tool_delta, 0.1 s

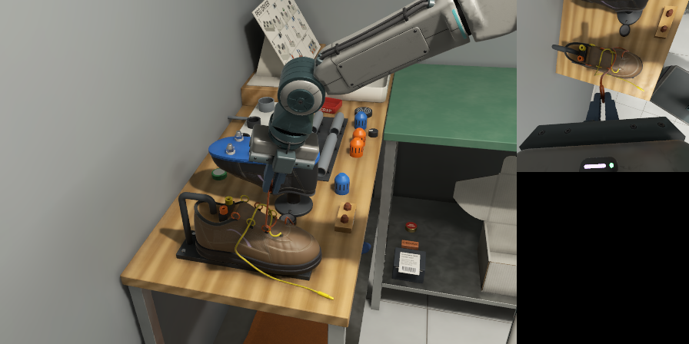R -9 517 743, -25 94 21, 97 25 4, 7. Camera 786, -4 55 84, 100 6 0

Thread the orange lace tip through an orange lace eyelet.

R505493435498496486493
